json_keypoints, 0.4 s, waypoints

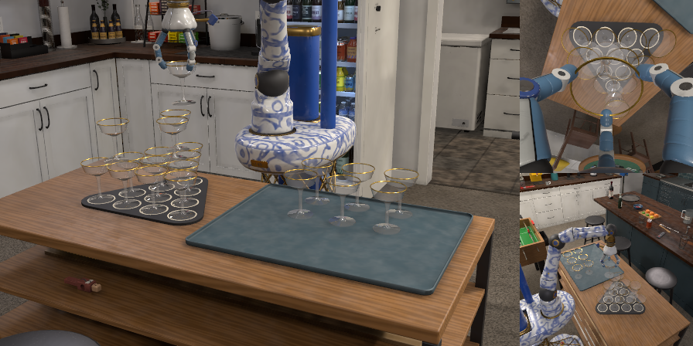R 486 -57 380, -1 -1 -100, 100 2 -1, 77, tips 0 -46 146, 40 23 146, -40 23 146. Base. Camera 1932 956 633, -84 -45 -31, -47 88 -2
{"arm": {"points": [486.8, -56.2, 500.0, 437.8, -58.0, 380.3, 534.4, -56.2, 379.7], "thumb": [0.0, -46.0, 146.4], "index": [40.4, 23.5, 146.3], "middle": [-40.0, 23.1, 146.2]}, "base": [0.0, 0.0, 0.000]}

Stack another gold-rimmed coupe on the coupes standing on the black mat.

{"arm": {"points": [524.9, -135.1, 488.4, 483.7, -137.1, 368.5, 565.5, -136.7, 368.3], "thumb": [0.0, -38.0, 145.6], "index": [28.4, 14.5, 144.3], "middle": [-28.1, 16.7, 144.3]}, "base": [0.0, -0.2, 0.000]}
